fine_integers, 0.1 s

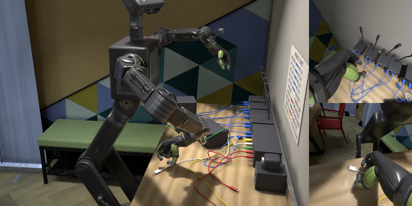R 206 -273 41, -25 -34 -91, -82 58 1, 16, tips 17 25 106, 17 69 108, 6 43 74, -10 40 66, -21 39 59. L 418 390 292, 29 -47 -83, -60 -77 23, 13, tips 15 -27 124, 15 -67 125, 7 -43 74, -10 -40 66, -21 -39 60. Base. Camera 454 -1557 794, -21 91 -35, 98 22 0
20558,-27317,4112,12645,-24304,2657,1622,1709,2509,10623,1712,6913,10788,637,4350,7402,-965,4012,6633,-2114,3900,5940,41842,38954,29178,25702,-7910,6119,1315,1497,-2686,12444,1478,-6665,12542,659,-4337,7386,-1002,-4003,6572,-2148,-3945,5952,0,0,0

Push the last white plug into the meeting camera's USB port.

19917,-27086,4847,12654,-24303,2661,1620,1696,2513,10691,1713,6892,10799,635,4352,7367,-968,4016,6576,-2059,3904,5945,41823,38957,29191,25701,-7908,6124,1303,1507,-2623,12421,1439,-6679,12540,646,-4360,7390,-1005,-4002,6575,-2127,-3947,5964,8,2,5
